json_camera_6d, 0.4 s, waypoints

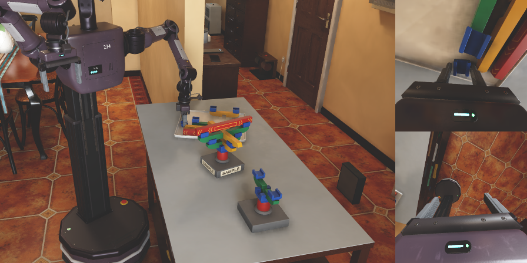R -467 -166 1336, -2 89 46, -73 30 -61, 110. L -75 -51 2146, -2 89 46, 16 46 -87, 45. Base. Camera 977, 2 -89 -46
{"right": {"position": [-0.467, -0.166, 1.336], "rotation": [0.682, 0.351, -0.641, -0.731, 0.304, -0.611], "gripper": 0.110}, "left": {"position": [-0.075, -0.051, 2.146], "rotation": [0.988, -0.052, 0.149, 0.155, 0.462, -0.873], "gripper": 0.045}, "base": [0.000, 0.000, 0.000]}

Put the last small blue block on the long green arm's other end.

{"right": {"position": [-0.467, -0.166, 1.336], "rotation": [0.683, 0.350, -0.641, -0.731, 0.304, -0.612], "gripper": 0.110}, "left": {"position": [-0.074, -0.051, 2.146], "rotation": [0.988, -0.051, 0.149, 0.156, 0.462, -0.873], "gripper": 0.000}, "base": [0.000, 0.000, 0.000]}
